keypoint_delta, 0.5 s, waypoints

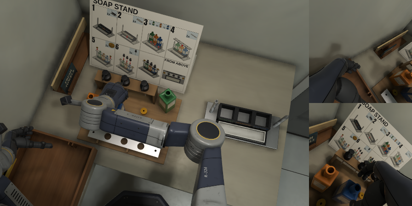R -152 917 347, 0 100 0, 28 0 96, 59, tips 15 10 125, 24 84 125, 6 84 125, -10 40 66, -21 39 60. L -377 875 211, 60 75 30, 75 -39 -53, 96, tips 15 12 123, 21 -106 124, 4 -106 125, -13 -107 122, -28 -104 102. Base. Camera 1072, -1 94 35, 100 1 0

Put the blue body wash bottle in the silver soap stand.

R501545501504499517495499484t500511500i500489500m500489500r500500500l500500500 L500500500 B500499500
